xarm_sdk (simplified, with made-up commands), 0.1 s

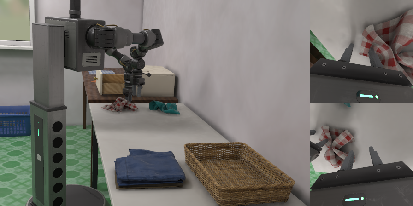R 509 -25 131, 0 0 -100, -11 -99 0, 45. L 586 147 17, -1 -1 -100, -89 -46 2, 46. Base. Camera -1025 -1778 666, 68 69 -24, 72 -69 6
right.set_servo_cartesian([509.2, -24.6, 131.5, 179.9, 0.0, -6.1])
right.set_gripper_position(351)
left.set_servo_cartesian([586.1, 147.5, 17.1, 179.1, -0.1, -62.7])
left.set_gripper_position(359)
base.move(0.0, 0.0, 0.0)

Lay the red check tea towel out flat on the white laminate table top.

right.set_servo_cartesian([509.0, -24.9, 131.4, 179.9, 0.0, -6.1])
left.set_servo_cartesian([584.9, 146.1, 11.9, 178.9, -0.1, -62.7])
left.set_gripper_position(312)
